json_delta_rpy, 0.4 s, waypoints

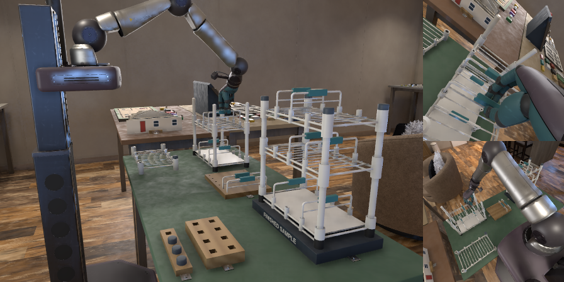R 626 138 268, -1 5 -100, -3 100 5, 9, tips 15 33 125, 24 57 125, 7 57 125, -10 42 57, -21 41 52. Base. Camera 83 -1282 481, 31 92 -23, 95 -32 -1

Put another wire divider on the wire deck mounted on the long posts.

{"arm": {"position": {"x": 0.0, "y": 0.0, "z": -8.4}, "grip": 0.00, "thumb": {"thumb_x": 0.7, "thumb_y": 4.0, "thumb_z": -0.9}, "index": {"index_x": -0.4, "index_y": -2.3, "index_z": -0.8}, "middle": {"middle_x": -0.4, "middle_y": -2.3, "middle_z": -1.0}, "ring": {"ring_x": -0.2, "ring_y": 0.2, "ring_z": -0.4}, "little": {"little_x": 0.7, "little_y": -0.1, "little_z": 0.4}}, "base": {"forward": -0.1, "left": -0.1, "turn_left": 0.0}}
